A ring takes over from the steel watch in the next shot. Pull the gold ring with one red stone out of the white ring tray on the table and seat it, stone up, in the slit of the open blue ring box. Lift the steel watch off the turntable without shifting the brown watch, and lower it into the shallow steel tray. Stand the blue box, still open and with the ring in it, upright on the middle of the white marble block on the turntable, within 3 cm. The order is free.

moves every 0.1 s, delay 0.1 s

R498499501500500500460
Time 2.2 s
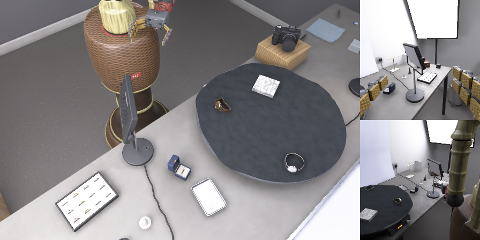C553 R470669474475507403403497525132e480560540

R496499499500500498460
R491499495500501494460
R485499490501503489500
R480499486501504484500
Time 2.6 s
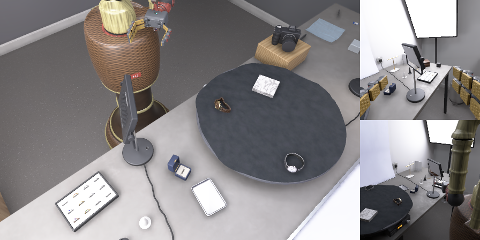C553 R468670473474508404404502526132e479560539

R477499483501504481500
R476500481501504481460
R476500481501505481460
R477501481501506481460
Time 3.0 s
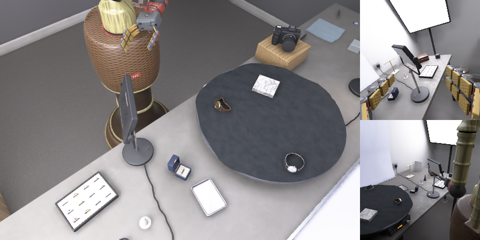C553 R459670465472518406409526532106e468555532

R478501481500507481460
R478501480500507481460
R478501480500507481460
R478501480500507481460
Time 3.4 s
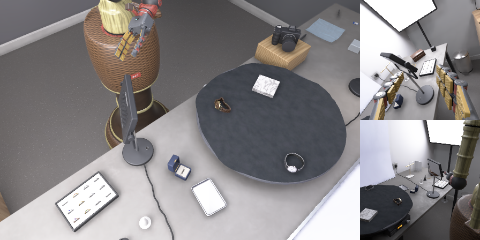C553 R450671455469528409425551542065e451550526

R478501479500508481460
R479502479500509481467
R480502478500509482500
R481502478500509482500
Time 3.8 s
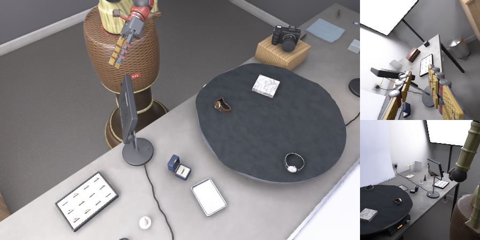C553 R443673448467537413443566549033e441548526

R482502478500510482500
R482503479500510483500
R483503478500511483500
R483503478501511483500
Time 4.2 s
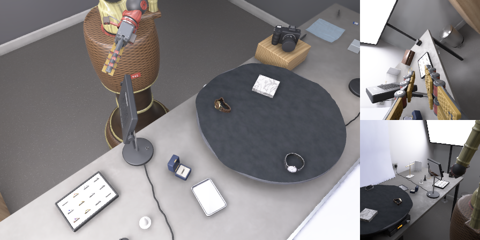C553 R436675438465546418468576556023e434548529

R485503478501512483500
R485503479500512484500
R485503479500512484500
R485503479501512484500
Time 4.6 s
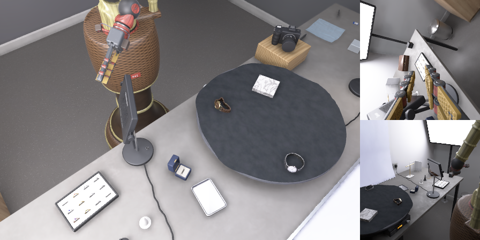C553 R430677428463556426500580560023e433548528

R486504479501513484500
R487504479501514485500
R488504480501514485500
R488504480501513485500
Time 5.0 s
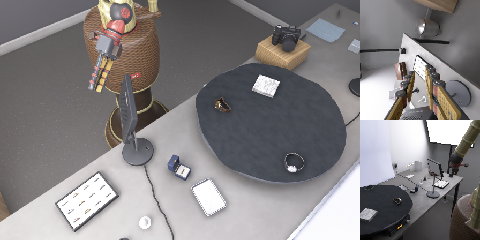C553 R425679420463565433525576560023e434548524

R488504481501513485500
R488504480501513485500
R488504480501513485500
R488504480501514485500e497502479
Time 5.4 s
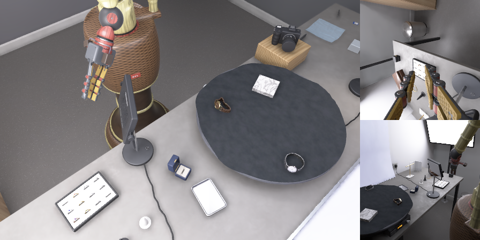C553 R421681412466574442551567555023e434547516

R488504480501514485500
R489505480501514485500
R488505479501514486500
R488507479501514486500
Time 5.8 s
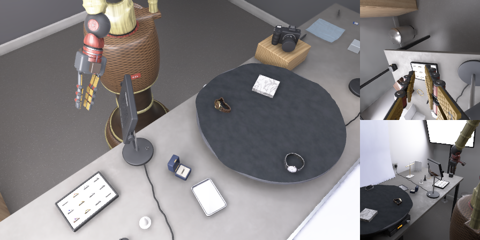C553 R417684402472583451576550542023e432546503

R489508478501514486500
R490508478501515486500
R490509477501515487500
R489510477501515487500
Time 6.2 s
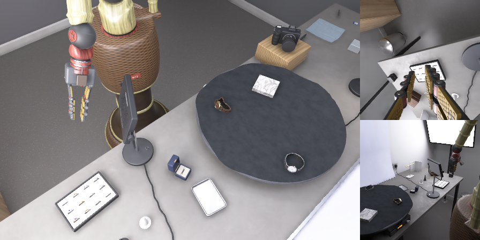C553 R413688393479588457589535528023e430546491

R490511476502515488500
R491511475502516488500
R492513475502517488500
R492514474502517488500
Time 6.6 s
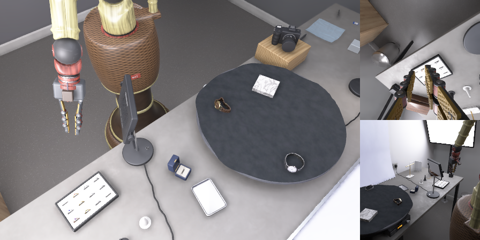C553 R409694381486593465599516505023e425549473

R493515475503516489500
R494515474503517489500
R494517473503517490500
R495518473503517490500
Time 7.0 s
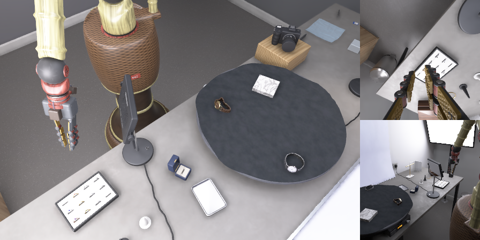C553 R406701370493596473598502482023e421558461

R495519473503517491500
R495520473504518491500
R496522473504518492500
R497523472505518492500
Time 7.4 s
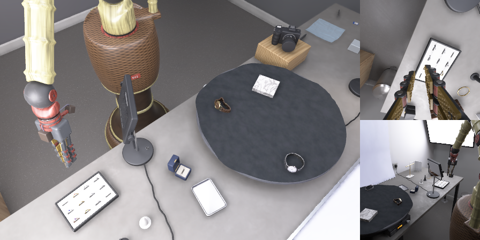C553 R404709360499598480592493460023e418567451

R498523473505517492500
R498523473505517492500
R498527475505516494500
R498531478504515495500
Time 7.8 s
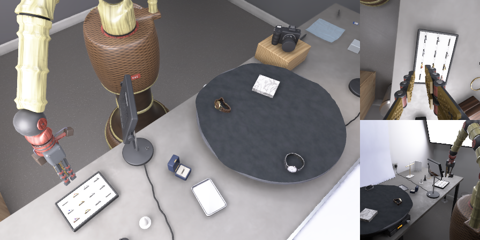C553 R404719348505599488578488439023e415583439

R500532485503511496500
R500528493
R500517499
R501507502499500500500
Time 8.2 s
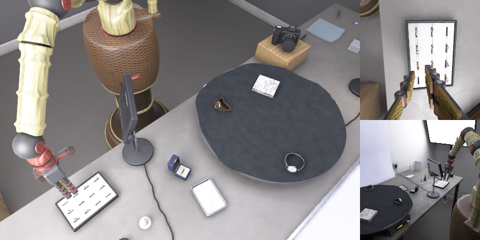C553 R403732342509599492569488429023e413598431

hold
hold
hold
hold
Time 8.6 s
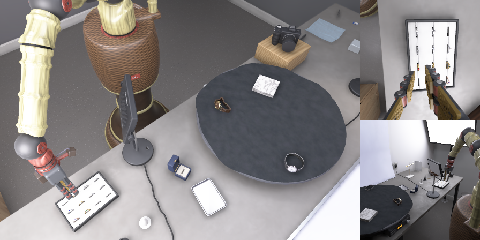C553 R404733342509599492569488429023e413600431

hold
R500496502
R501495503
hold
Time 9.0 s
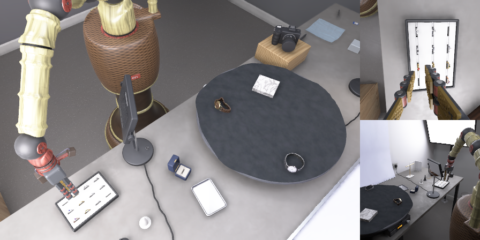C553 R403733342509599492569488429023e413600431

hold
hold
hold
R501506502500500500495
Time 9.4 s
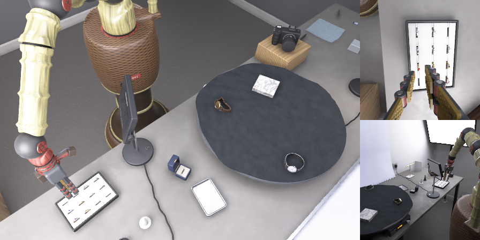C553 R404733342509599492569488429023e413599431

R501513502
R501518503
R501515501499501500500
R501513502
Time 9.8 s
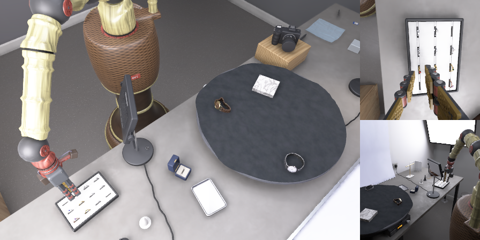C553 R404739342509599492569488429021e413602430

R501511502499500500481
R500506501
hold
hold
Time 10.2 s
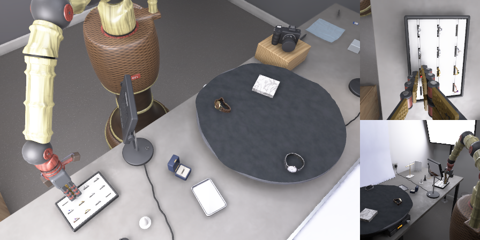C553 R404743343509599491569488429004e412606429

hold
hold
R501498502495500506500
R502498503490500512500
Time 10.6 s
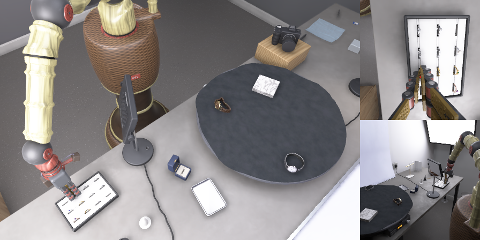C553 R404743342508599491569487429002e412606428

R503498505487500516500
R503497505487500515500
R503498504489500513500
R503498503491500510500
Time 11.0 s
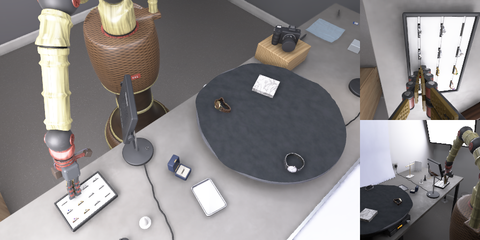C553 R404742344489595472571488431002e419597432

R502498502492500509500
R503499502492500509500
R503499503492501510500
R504499503491501510500
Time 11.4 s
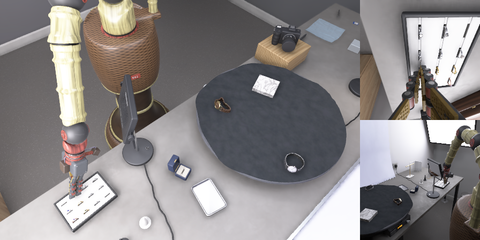C553 R405742344477589461573489432002e424596435

R503499504490500510500
R503499504490500510500
R502497503494500507500
R501494502498500503500
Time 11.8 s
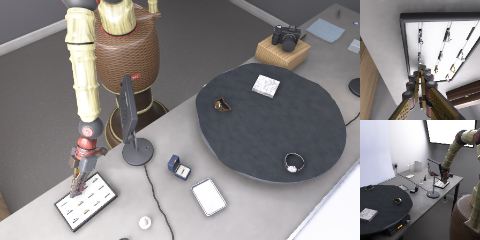C553 R406741345465578449574490434002e431604446

R500491501
R499490502
R500492502
hold
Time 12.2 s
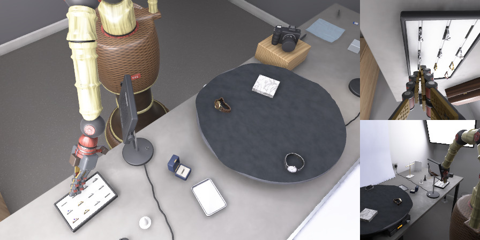C553 R406739345465578449574490434002e431602446

hold
hold
hold
R503488497500499499500
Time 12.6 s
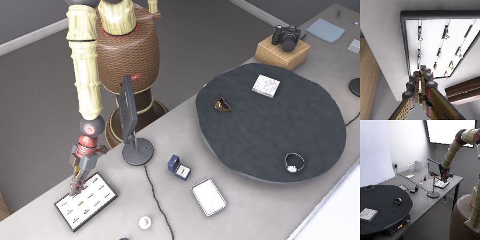C553 R406739345465578449574490434002e431602446

R508479491500499497500
R517475479502498493500e501487489
R525482472503496489500
R528484466503495488500
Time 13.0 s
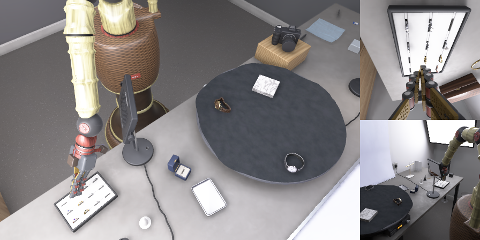C553 R412731337473582450575485436002e431596443

R526487471503496489500
R524487475502496490500e500498481
R524485477502496491500
R525485477502496490500
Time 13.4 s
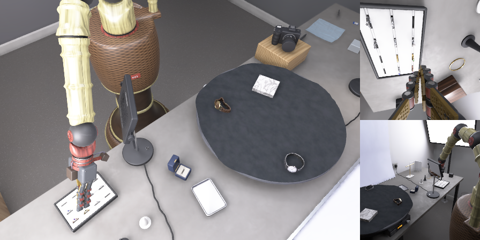C553 R422727326487587453576478439002e431593435

R527484475502496490500
R531486473503495489500
R538484469503494487500
R545481467503494486500
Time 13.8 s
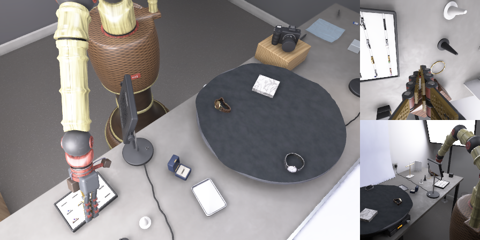C553 R435721314503590457576469442002e432597431

R549480468503493486500
R552480473503493488500
R554483480503493489500
R557486488502494491500
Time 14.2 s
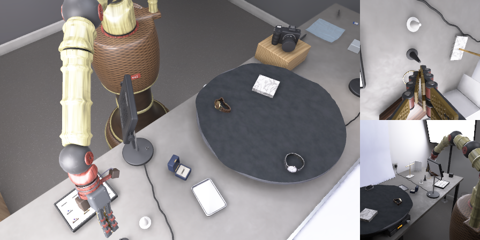C553 R456714303522590463575460447002e436608426

R558489499501495494500
R558492511502495497500
R555495523503495500500
R550498534504496502500
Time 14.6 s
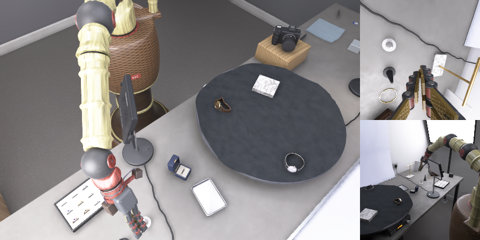C553 R479712305528590468576458451002e446610426

R544501542505496504500
R538503547506496505500
R533505550507496506500
R529506552508497506500
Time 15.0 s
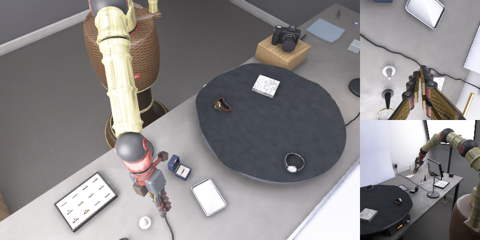C553 R493713321525593474581465452002e453601431

R526506554509497506500
R524506556509497507500
R522507557508497507500
R520507556508498508500
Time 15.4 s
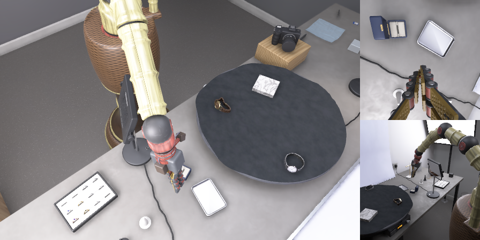C553 R504717346515598486586480453002e464590440

R517508556509498508500
R514509548508498506500
R508512533506499504500
R503511517
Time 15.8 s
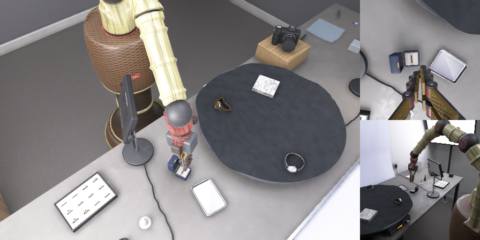C553 R510720364507600495588491454002e470587445

R500507507502500501500
R499501502
hold
hold
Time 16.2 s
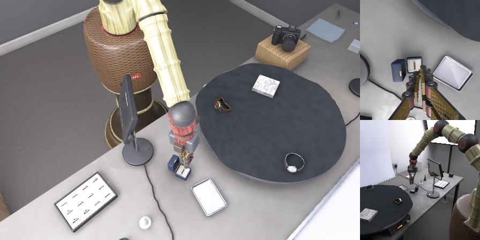C553 R510723367505600497589494454002e472588445

hold
hold
R498498500
R497499500
